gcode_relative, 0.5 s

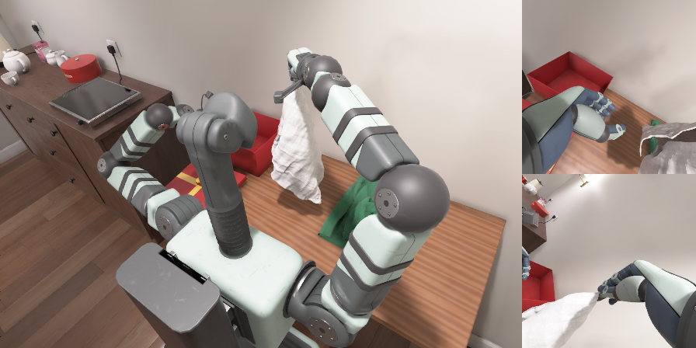R 429 91 473, 42 39 -82, 53 63 57, 0, tips 11 39 105, 18 41 105, 4 43 107, -10 38 103. L 420 273 266, 38 -82 -42, -73 -55 40, 26, tips 13 -20 104, 18 -59 105, 3 -59 105, -10 -60 102. Base. Camera -204 -329 863, 54 50 -67, 59 -80 -11

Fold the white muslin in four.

T1 G91 G1 X0.0 Y0.0 Z0.0 A0.0 B0.0 C0.0 S0.4
T2 G91 G1 X0.0 Y0.0 Z0.0 A0.0 B0.0 C0.0 S26.4
